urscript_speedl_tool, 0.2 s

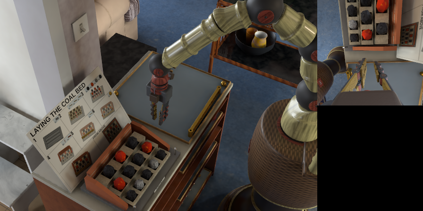R 12 1234 1078, -1 100 -1, -87 0 50, 24. Base. Camera 1369, 1 73 68, 100 -1 0

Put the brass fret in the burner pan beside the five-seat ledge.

speedl(in_tool([-0.205, -0.106, 0.011, 0.00, 0.00, 0.00]), a=5)
rq_move(208)
set_base([0.000, 0.000, 0.00])
